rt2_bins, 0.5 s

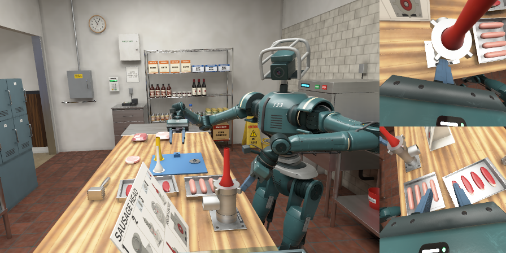R 559 -165 227, 33 63 -71, 89 -46 0, 51. L 478 280 148, 41 -39 -83, -65 -76 4, 0. Base. Camera 1011 989 567, -40 -89 -21, -91 42 -3

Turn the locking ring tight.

0 128 128 128 128 128 128 137 176 133 129 121 196 120 255 128 128 128
